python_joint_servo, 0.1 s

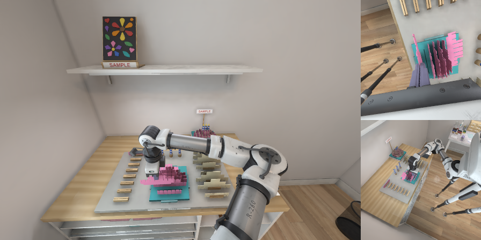R joints 50 98 -82 126 -79 92 -13, 613 92 167, 1 0 -100, 100 0 1, 0. Torso joints 676. Base. Camera 261 -3 654, 87 -3 -49, -4 -100 0
arm.servo_j([0.876, 1.710, -1.424, 2.202, -1.380, 1.600, -0.234])
arm.gripper.move(0.000)
torso.move(0.676)
base.move(0.000, 0.000, 0.000)

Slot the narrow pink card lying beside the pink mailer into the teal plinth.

arm.servo_j([0.981, 1.674, -1.465, 2.209, -1.430, 1.588, -0.339])
